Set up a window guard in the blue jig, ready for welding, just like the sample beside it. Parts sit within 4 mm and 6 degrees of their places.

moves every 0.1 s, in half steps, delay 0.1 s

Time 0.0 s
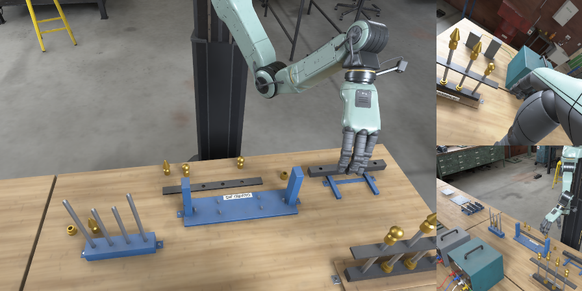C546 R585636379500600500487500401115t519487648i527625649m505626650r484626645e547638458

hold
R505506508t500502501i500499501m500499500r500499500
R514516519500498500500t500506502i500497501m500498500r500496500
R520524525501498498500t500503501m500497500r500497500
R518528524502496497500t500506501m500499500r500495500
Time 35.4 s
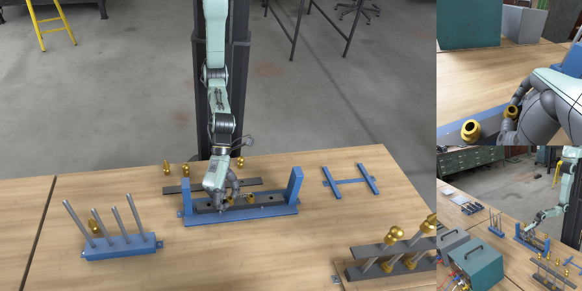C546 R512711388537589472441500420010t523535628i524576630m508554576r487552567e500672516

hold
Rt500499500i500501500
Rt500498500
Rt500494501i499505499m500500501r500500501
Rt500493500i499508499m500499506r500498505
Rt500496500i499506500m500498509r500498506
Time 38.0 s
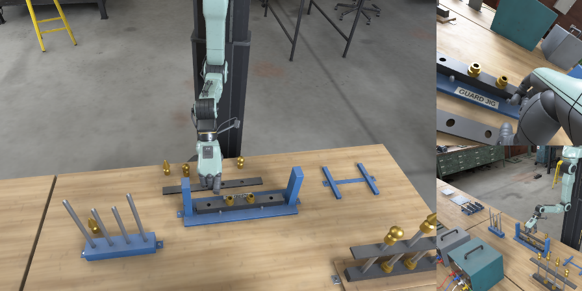C546 R502710407510599496497496400023t522527629i523586630m508552589r487548580e500671524

R487514520505476515500
R490520515502484511500
R494518510501492506500
R497508505502496501500
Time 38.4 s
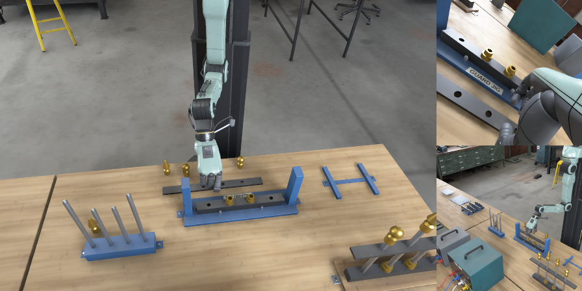C546 R499713412501600499512499401023t522527629i523586630m508552589r487548580e500671525

R500502500
hold
hold
R500508500494500501500t500501500i500499500
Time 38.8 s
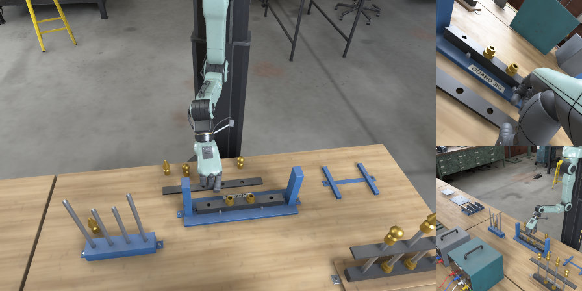C546 R499714412501600500513500401023t522527629i523586630m508552589r487548580e500671525

R500518500490500501500t500504499i500497499m500500498r500501498
R501520503491500499500t500501500i499500500m500501500r500501500
R501518503493502500500t500503499i500498499m500500499r500500499
R500520500497502501500t500499500i500500501m500500501r500500501
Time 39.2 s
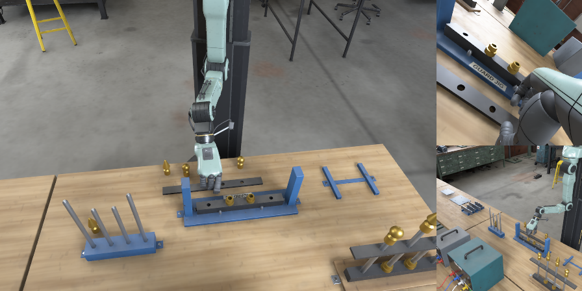C546 R499717412501600494513494401020t522529628i523585630m508553589r487549579e501671529

R500518500503500499500t500501500i500498500
R501512503504500500500t500499501i500500501m500500501r500500501
R500506507506500502500
R501504510507500500500t500499500
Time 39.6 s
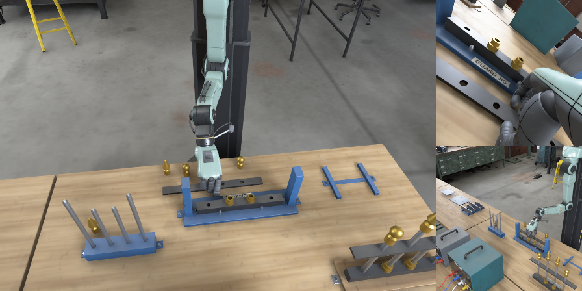C546 R499720412500600496513496401019t522529629i523583630m508552589r487549579e501671529

R499506509507500500500
hold
hold
hold
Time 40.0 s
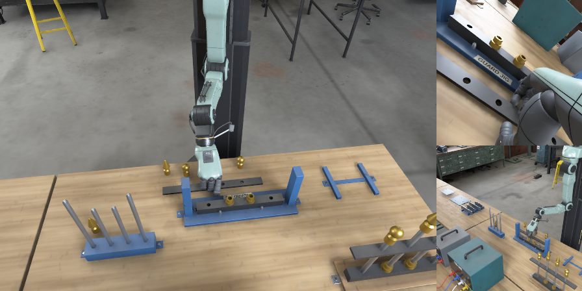C546 R499721414500600499513499401020t522529629i523585630m508552589r487549580e501671529

Rt500503500
Rt500505500
hold
hold
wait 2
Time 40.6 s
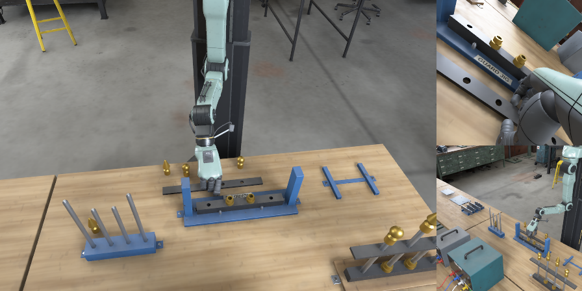C546 R499721414500600500513500401016t522534629i523585630m508552589r487549580e501671529

Rt500498499i500498499
Rt501503498i501493498m500500497r500500497
Rt501509496i502487495m500500496r500500496
Rt502513495i503484494
Rt501511496m500500496r500500497
Rt501513496i502486495m500500496r500500497
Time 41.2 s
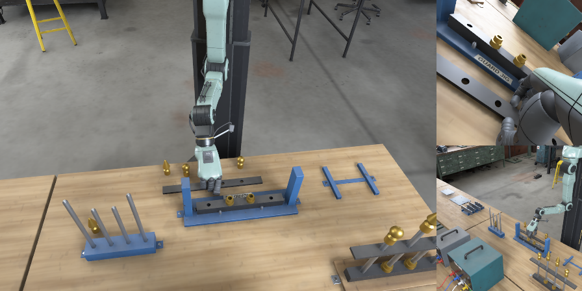C546 R498721414500600500513500401011t523536627i524580629m508553585r487549575e501671528

Ri502485494m500500496r500500497
Rt501514495m500500496r500501497
Ri503484493m500500496r500501497
hold
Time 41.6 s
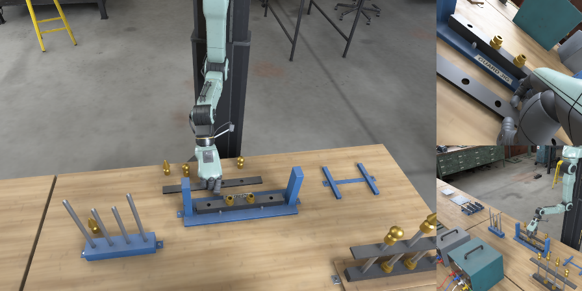C546 R498721414500600500513500401011t523537628i523581630m508553580r487550572e501671528

Rm500500497r500501497
R500492500
R500472500m500501498r500501498
R499444497500500500500t501514493r500501498
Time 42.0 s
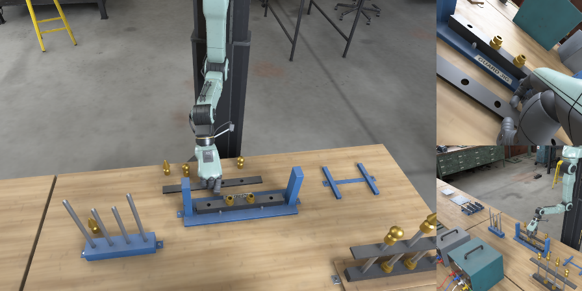C546 R498720414500600501513501401011t523536629i523580630m508553577r487550569e501671528

R499418497
R501402498503500499500
R505388496
R507384493503500499500
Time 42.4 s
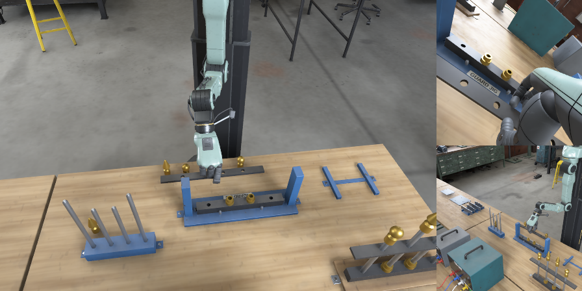C546 R499703414500600501513501401011t523536629i523579630m508554576r487551567e500671525

R510386492504500498500
R520392487
R536398478503498499500
R551416461
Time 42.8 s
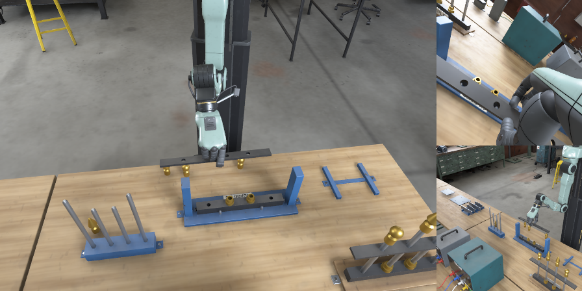C546 R503677411501600503513503401011t523536629i523579630m508554576r487551567e499671507

R564440441503500499500
R568462427504500498500
R563480421504500498500
R548496433t501517491i502484493
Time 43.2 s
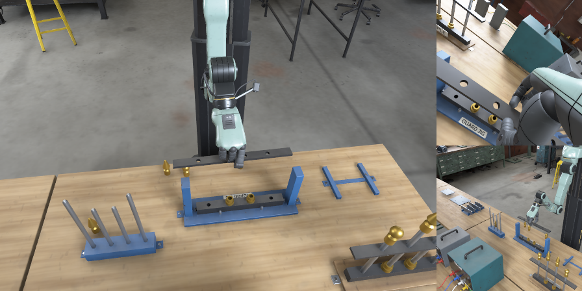C546 R517669396501600506513506401011t523536629i523579630m508554576r487551567e502667486

R528510456
R512514482498500499500
R502506497
hold
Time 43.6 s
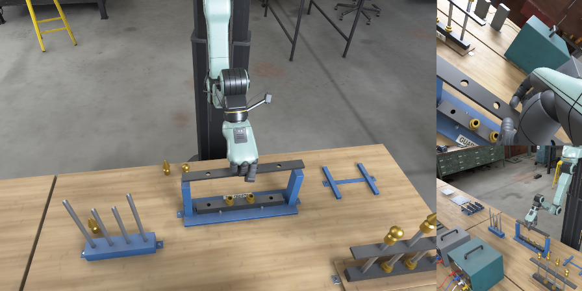C546 R521672390501600507513507401011t523536629i523579631m508554576r487551567e504665483

hold
R500496500
R500500500500500500500
R500510500502500501500
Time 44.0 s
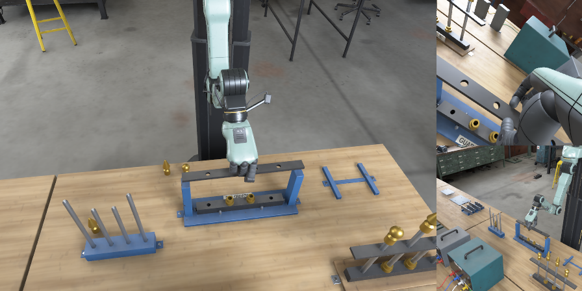C546 R521672390502600507513506401011t523536629i523579631m508554576r487551567e504665483

R499518502503500502500
R499520502
R500516500502502501500
R500510500
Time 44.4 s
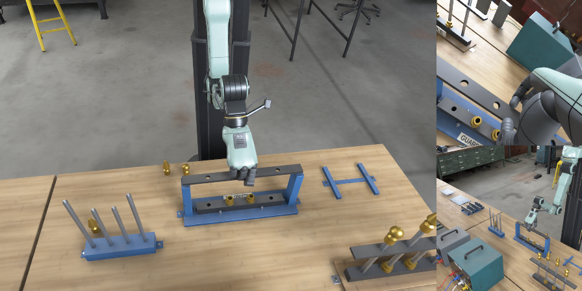C546 R521676390501600509513508401011t523536629i523579631m508554576r487551567e504666484

R499504502
hold
hold
R500500500t501509496i502492497
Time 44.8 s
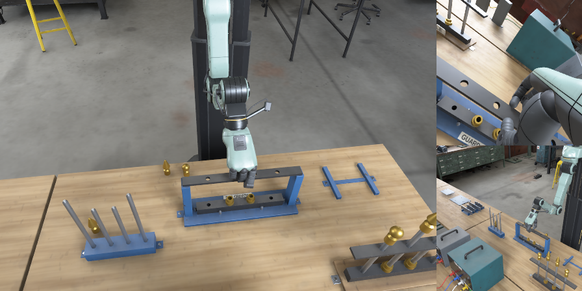C546 R521678390501600509512508401011t523536629i523579631m508554576r487551567e503666485

Rt500501500i500499500
Rt500499500i500501500
hold
Rt500498500i500502500
Rt500498500
Rt500495500i499505500m500500501r500500501
Rt500494500m500499506r500498506
Rm500500507
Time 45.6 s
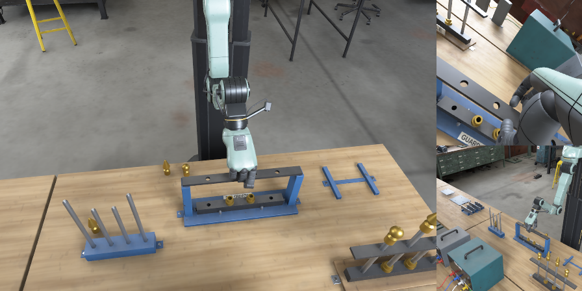C546 R521678390501600509512509401016t523533629i523582631m508554576r487551567e504666485

Ri500501499m500500507r500499506
Rt500499499m500500507r500499507
Rm500499506r500499506
hold
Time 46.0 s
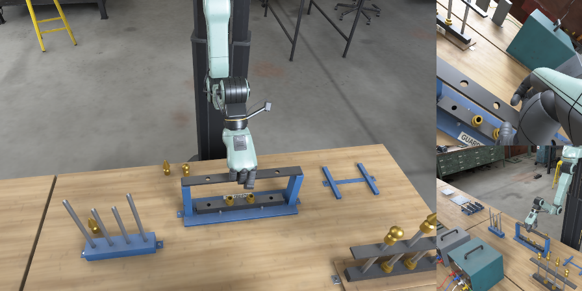C546 R521678390501600509512509401021t523528629i522585630m508553586r487549577e504666485

Rm500500502r500500502
hold
hold
R498484499
R494466498
